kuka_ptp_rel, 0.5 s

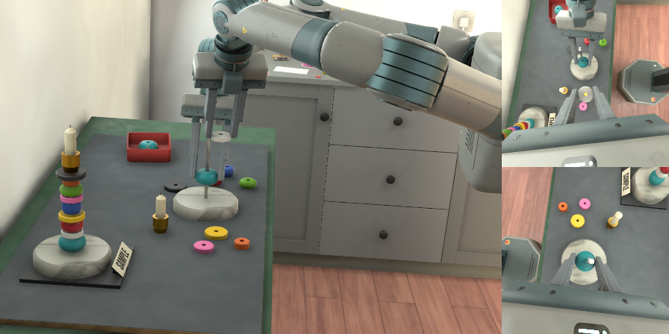R joints 99 9 -101 74 -67 63 -30, 681 109 92, 0 39 -92, 100 -1 0, 48. L joints 122 48 -111 94 123 -73 146, 642 243 238, 11 -38 -92, -96 -28 -1, 37. Torso joints 626. Camera 488 1752 743, 6 -93 -36, -99 -8 6

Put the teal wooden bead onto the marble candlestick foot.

R: PTP_REL {A1 -1.46, A2 -0.18, A3 -0.48, A4 -0.15, A5 -0.94, A6 -0.94, A7 -0.11}
R: GRIP(68.0)
L: GRIP(31.6)
